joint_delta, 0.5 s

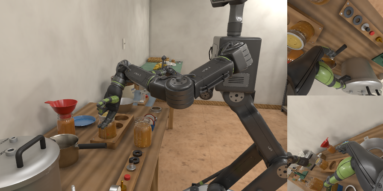R joints 7 22 4 113 -97 58 -143, 463 -125 227, 0 99 -16, 100 0 -1, 96, tips 15 -12 123, 21 106 124, 4 106 125, -13 107 122, -28 104 102. L joints 63 47 -62 94 34 -103 -70, 541 409 192, 34 90 -28, -8 32 94, 90, tips 15 5 124, 23 -99 126, 6 -101 125, -10 -40 66, -21 -39 59. Torso joints 427. Base. Camera 231 1159 500, 18 -94 -27, -98 -19 1

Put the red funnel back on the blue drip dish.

Rt500500500 L482474600509469578715451t500473500i500524500m500524500r500500500l500499500 B500500500
